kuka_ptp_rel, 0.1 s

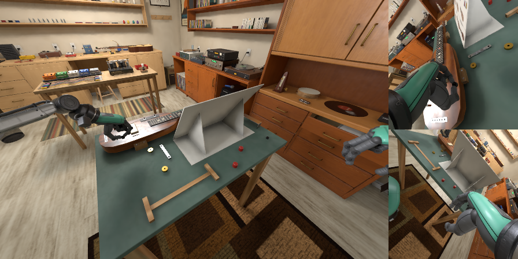R joints 73 112 -63 108 131 -69 -58, 363 -448 1011, 0 1 -100, 64 77 1, 42, tips 15 19 125, 24 75 126, 7 75 126, -10 40 66, -21 39 60. L joints 93 66 -90 85 108 -52 -33, 580 312 911, 0 -1 -100, -71 70 -1, 2, tips 17 -34 106, 19 -57 108, 6 -45 63, -10 -43 56, -22 -42 51. Torso joints 225. Base. Head 0 30. Camera 155 0 1293, 78 0 -62, 0 -100 0

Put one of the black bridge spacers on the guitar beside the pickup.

R: PTP_REL {A1 0.02, A2 0.08, A3 -0.05, A4 0.06, A5 0.03, A6 0.03, A7 -0.04}
R: GRIP(41.3)
L: PTP_REL {A1 -0.22, A2 -0.82, A3 0.40, A4 -3.48, A5 1.35, A6 -0.91, A7 -2.50}
L: GRIP(0.0)
